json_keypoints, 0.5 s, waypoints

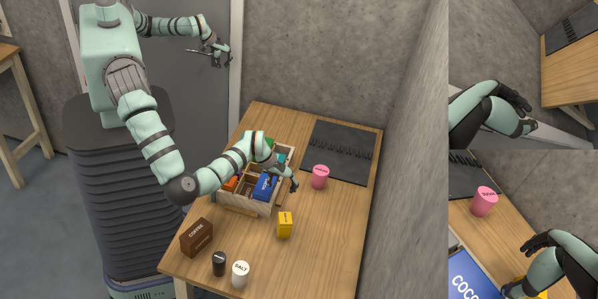R 449 -359 111, -1 1 -100, 87 -49 -1, 58, tips 13 4 105, 18 75 105, 4 75 105. L 409 237 219, 0 0 -100, -100 0 0, 13, tips 13 -26 105, 18 -52 106, 3 -52 105. Base. Camera 24 -1218 1136, 19 71 -68, 97 -25 1
{"right": {"points": [449.7, -359.5, 231.1, 414.9, -339.5, 111.5, 483.1, -378.0, 110.8], "thumb": [12.6, 4.0, 104.5], "index": [17.8, 74.6, 105.5], "middle": [3.6, 75.0, 105.1]}, "left": {"points": [408.6, 236.5, 339.5, 391.9, 236.8, 219.5, 425.3, 236.8, 219.5], "thumb": [13.2, -26.0, 104.7], "index": [18.1, -52.0, 105.7], "middle": [3.1, -52.0, 105.1]}, "base": [0.0, 0.0, 0.000]}

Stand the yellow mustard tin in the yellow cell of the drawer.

{"right": {"points": [435.4, -449.3, 218.4, 398.1, -439.3, 98.3, 472.8, -459.3, 98.4], "thumb": [12.6, 4.1, 104.5], "index": [17.7, 74.3, 105.5], "middle": [3.5, 74.7, 105.1]}, "left": {"points": [408.5, 236.1, 339.7, 391.7, 236.4, 219.7, 425.2, 236.4, 219.7], "thumb": [13.2, -26.1, 104.7], "index": [18.0, -51.3, 105.7]}}
